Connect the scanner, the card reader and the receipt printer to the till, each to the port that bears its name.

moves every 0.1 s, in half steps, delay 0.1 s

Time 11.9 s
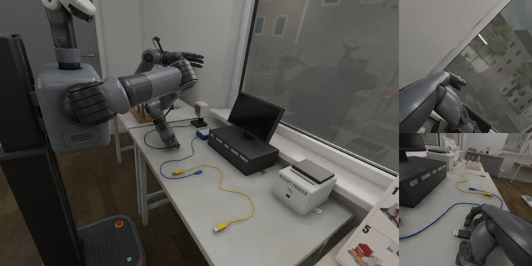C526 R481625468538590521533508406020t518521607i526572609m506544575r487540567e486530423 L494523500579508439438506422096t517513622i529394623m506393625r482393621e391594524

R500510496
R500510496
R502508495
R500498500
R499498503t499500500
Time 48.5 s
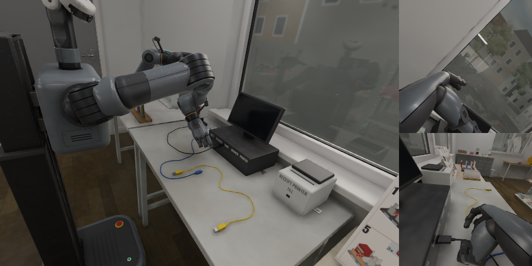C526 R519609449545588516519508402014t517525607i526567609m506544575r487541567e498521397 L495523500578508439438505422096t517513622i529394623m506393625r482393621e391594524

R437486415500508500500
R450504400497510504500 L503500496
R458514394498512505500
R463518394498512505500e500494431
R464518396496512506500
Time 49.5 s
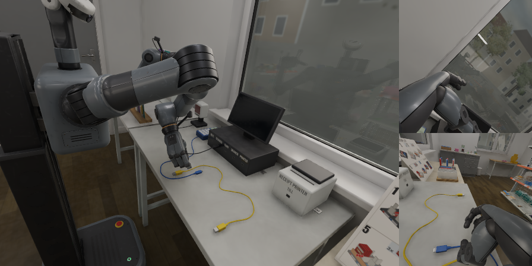C526 R498610408544590509505508400014t517525607i526567608m506544575r487541567e498515367 L495523499578508439438506422096t517513622i529394623m506393625r482393621e391594524

hold
R510514506t500501500i500499500
R521530512501502502500
R526544517t501506499i500495499m500500498r500500498 L500500500
R526550517499502503500t500502500i500499500m500499500r500499500
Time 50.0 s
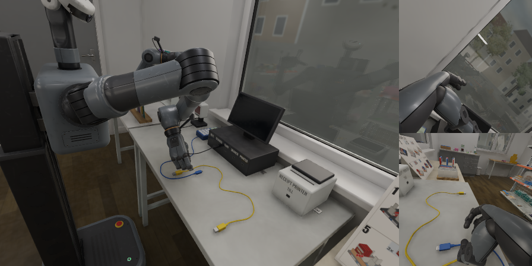C526 R501615409543590508504508400013t517526607i526566608m506544575r487541567e499517368 L495523500579508439438506422096t517513622i529394623m506393625r482393621e391594524

R519550511t501506498i500495498m500500498r500500498
R511548504t499499501i500502501m500500501r500500501 L499500498
R504538500
R503526501
R501512502t500498500
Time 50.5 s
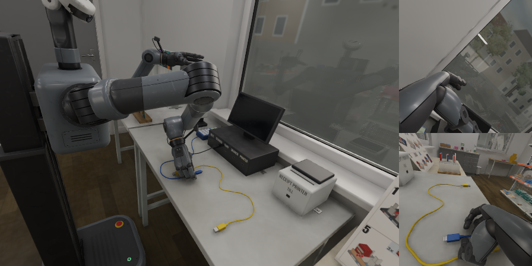C526 R505627411542590507503507400009t517529608i526565609m506544575r487540566e502525375 L495523499579508439438506422096t517513622i529394623m506393625r482393621e391594524

hold
Rt500498501
R500504500
Rt500501501i500498500
Rt500504501i500496500
R500502500i500496500
Ri499496501
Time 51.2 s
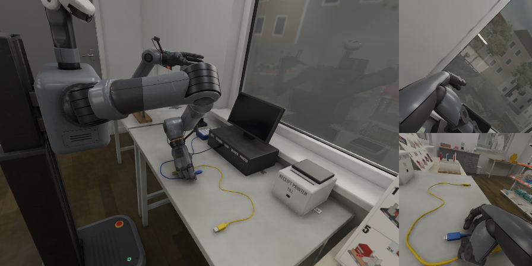C526 R505627412542590508503507400007t518530607i525563609m506544575r487541567e502525375 L494523500578508439438506422096t517513622i529394623m506393625r482393621e391594524

Ri499496500
R500500500i499495500
Rt499502501i500495500
R501502497t499503500i500495500
R501502497t499503500i499495500
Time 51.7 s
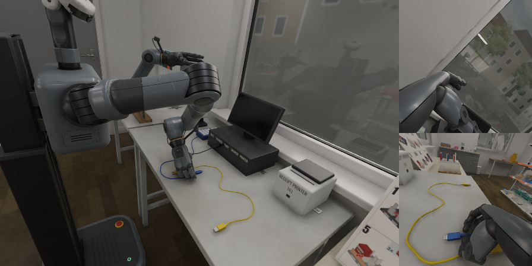C526 R505627412542590508503507400000t518533607i525556609m506544575r487541567e502525375 L494523500578508439438506422096t517513622i529394623m506393625r482393621e391594524

Rt499503501i499495500
Rt499503500i499495499 L502500499
Rt500501500i500498499
R499502498t500506498i499494496m500500498r500500498
Rt501510496i499491494m500500497r500500497
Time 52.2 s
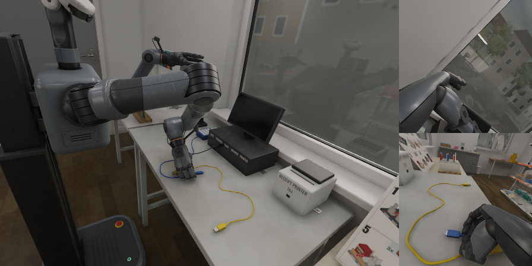C526 R505627412543590508503507400000t518535607i524551609m506544575r487540566e502525375 L495523500579508439438506422096t517513622i529394623m506393625r482393621e391594524

Rt501511495i499490493
Rm500500497r500500497
Rm500500497r500500497
Rt502511495m500500497
Ri499491494m500500497r500500497
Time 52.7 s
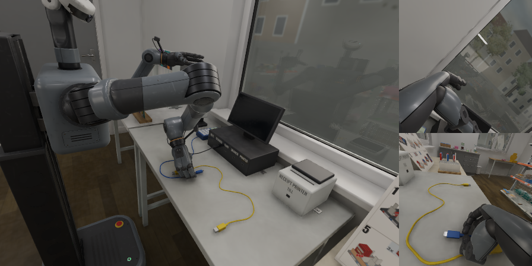C526 R505627412543590508503507400000t517536607i524550608m506544570r487541562e502525375 L495523500578508439438506422096t517513622i529394623m506393625r482393621e391594524

R500498500
R501476502m500500497r500501497 L500500500
R505450511502500504500t501509496i499492495m500500497
R517434536499498512500t501506497i499494497m500500497r500501498
R531436561496498520500t501505498i499495498m500501498r500501498
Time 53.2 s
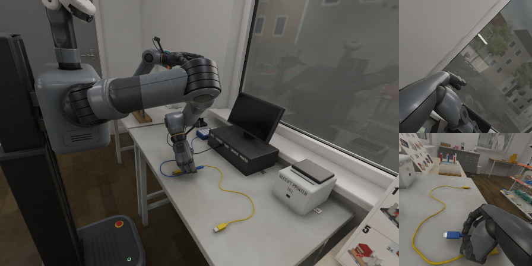C526 R506620413540591508503508400000t517536607i524550609m506544565r487541558e501522373 L495523500578508439438506422096t517513622i529394623m506393625r482393621e391594524

R548466581494498525500m500501498
R557502588495498527500t502507497i500494496r500501499
R558522566498498519500t502508496i499493495
R550526536t502510496i499492495
R529516510t502511495i499491494
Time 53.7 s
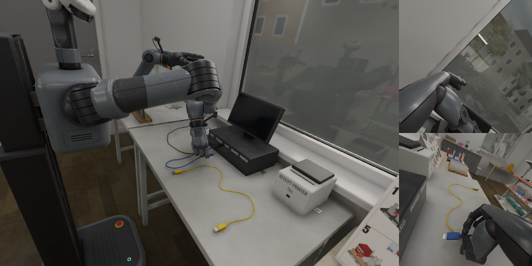C526 R518617432521598504503504400000t516536608i524550609m506545563r486543556e501524382 L495523500579508439438505422096t517513622i529394623m506393625r482393621e391594524

Ri499490493
hold
R500500500t502507497i499494496 L500500500
Rt502506498
hold
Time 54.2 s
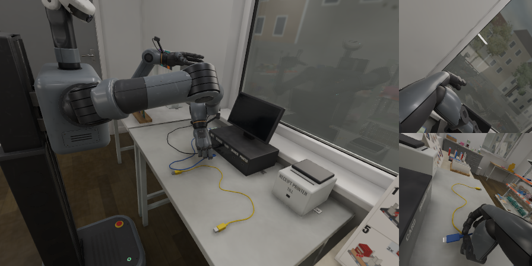C526 R521618433522597505504504400000t516537608i524550609m506545563r486543556e502526383 L495523500579508439438506422096t517513622i529394623m506393625r482393621e391594524

R506500504505502497500
R519500511510506493500
R530500517513510490500
R533502518515510489500
R529500515515508489500
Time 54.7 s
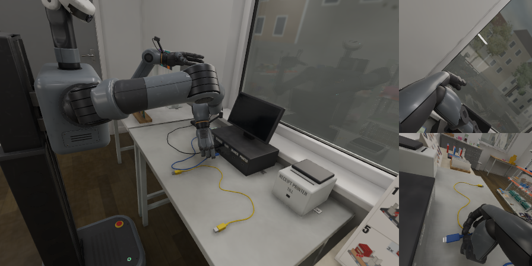C526 R526618435528595511499512401000t516537608i524550609m506545563r486543556e502526383 L495523499578508439438506422096t517513622i529394623m506393625r482393621e391594524

R521500512511508490500 L498500501
R512500507506506495500
hold
hold
hold
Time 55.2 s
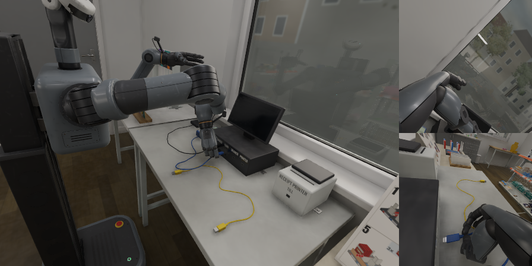C526 R530618438534593516495519402000t516537608i524550609m506545563r486543556e502527383 L495523500578508439438506422096t517513622i529394623m506393625r482393621e391594524

hold
hold
hold
hold
hold
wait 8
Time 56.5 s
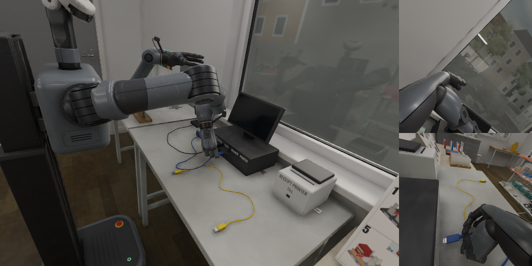C526 R530618438534593516495519402000t516537608i524550609m506545563r486543556e502527383 L495523500578508439438506422096t517513622i529394623m506393625r482393621e391594524

hold
hold
hold
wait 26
Rt502506497
R503498501
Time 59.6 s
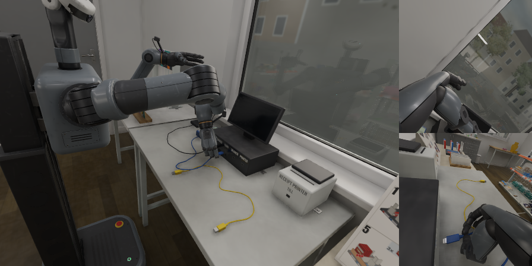C526 R530618438534593516495519402000t516537608i524550609m506545563r486543556e502527383 L495523500578508439438506422096t517513622i529394623m506393625r482393621e391594524

R503498501501502497500
R504498503501504497500
R501500502499504498500
R501500502
R500500500
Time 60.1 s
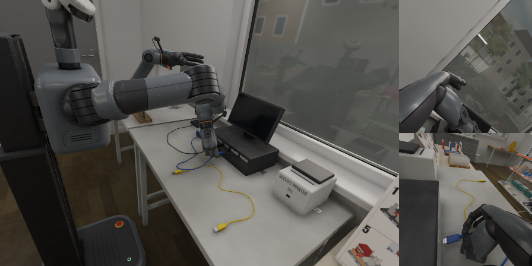C526 R530618438535592515493519402000t516537608i524550609m506545563r486543556e502527383 L495523500578508439438506422096t517513622i529394623m506393625r482393621e391594524

hold
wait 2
R500500500500502500500
R503500501501504502500
R505500502501504502500
Re498496505
